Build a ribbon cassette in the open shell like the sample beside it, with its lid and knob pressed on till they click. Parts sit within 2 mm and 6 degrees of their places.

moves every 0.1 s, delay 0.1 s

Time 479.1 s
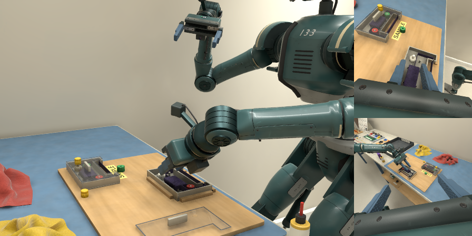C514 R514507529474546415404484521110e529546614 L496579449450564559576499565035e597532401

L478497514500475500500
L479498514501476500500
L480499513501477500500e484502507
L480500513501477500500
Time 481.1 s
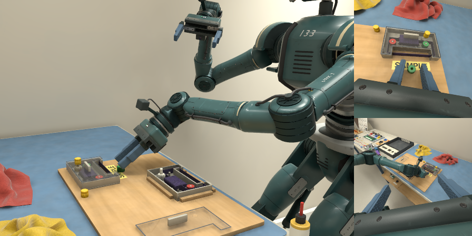C514 R514507529474546415404484521110e529546614 L466585467428564474466500594035e562543431

L500503500
hold
hold
L500500500500500500475
hold
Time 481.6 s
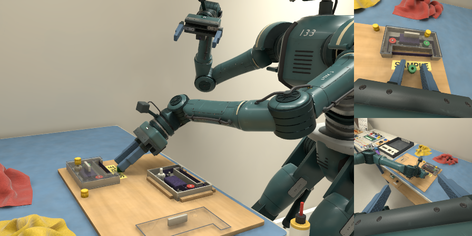C514 R514507529474546415404484521110e529546614 L466586467427563474466500594035e561542431

hold
hold
hold
hold
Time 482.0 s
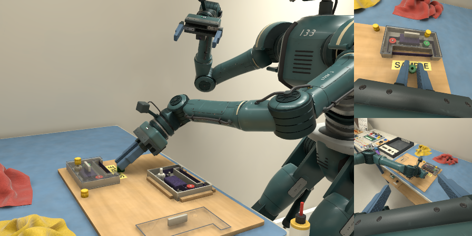C514 R514507529474546415404484521110e529546614 L466586467427563474466500594018e561542431

L500493501
L500482501
L506475497500497500500
L517478493500492500500e499484491
L528485489500487500500e500481489
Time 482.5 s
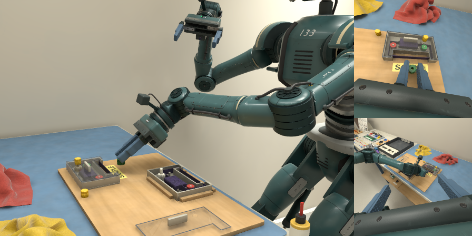C514 R514507529474546415404484521110e529546614 L467578466428563472464499593018e561538428

L535492485500483500500e500480489
L539498484500481499500e500482491
L541501483500480499500e500483493
L540501483500480500500e500483494
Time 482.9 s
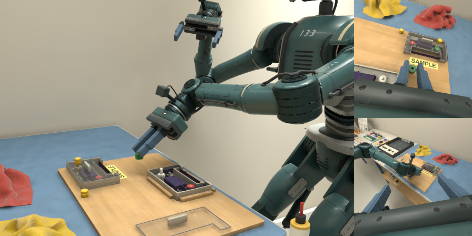C514 R514507529474546415404484521110e529546614 L482575461437564456443500582018e562530424

L538502484500481500500e499484496
L530506488500485499500e497485499
L518510493500491499500e496488502
L508510497500496500500e497493502
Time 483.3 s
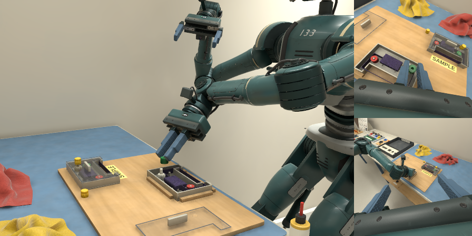C514 R514507529474546415404484521110e529546614 L496577455449564442425500566018e561524423

L503506499500498500500
hold
hold
hold
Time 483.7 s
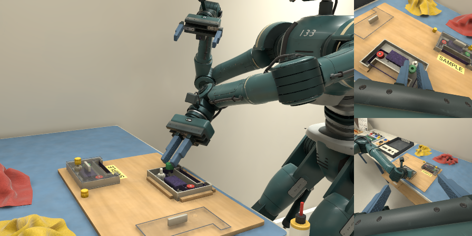C514 R514507529474546415404484521110e529546614 L498579455450564441423500564018e561524424

L500501500
L500502499e498496502
L500503499e498493501
L499503499e498493501
L499504499e498496502
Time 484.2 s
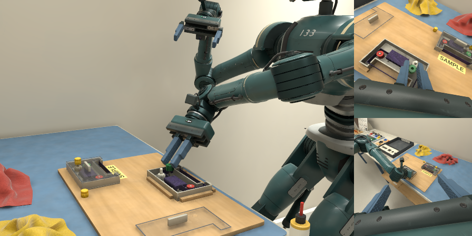C514 R514507529474546415404484521110e529546614 L498580455450564441424500564018e560522424

L500504499
L500504500
L500504500
L500505500
